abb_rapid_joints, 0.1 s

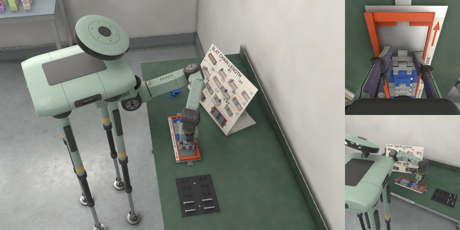R joints 10 106 75 113 66 104 160, 382 -364 914, 4 14 -99, -95 30 0, 42. Torso joints 573. Base. Camera -173 -1364 2349, 29 62 -73, 90 -43 -1
MoveAbsJ [9.7,106.3,74.7,113.4,66.0,104.5,160.2], vmax, fine, tool0;
g_MoveTo 42.0;
Set_torso [573.3];
Set_base [0.0,0.0,0.0];

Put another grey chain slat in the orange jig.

MoveAbsJ [9.4,106.2,74.7,113.8,66.0,104.6,160.2], vmax, fine, tool0;
g_MoveTo 33.6;
